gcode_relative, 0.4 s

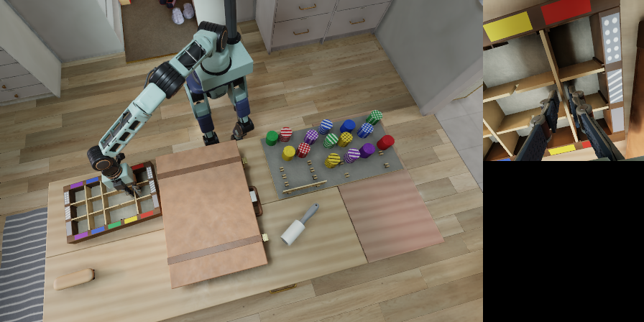R 408 -573 52, 17 -3 -99, 13 99 0, 19. Base. Camera 872 -271 1116, -34 16 -93, 44 90 -1

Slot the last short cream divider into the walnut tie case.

G91 G1 X-0.1 Y-0.1 Z16.9
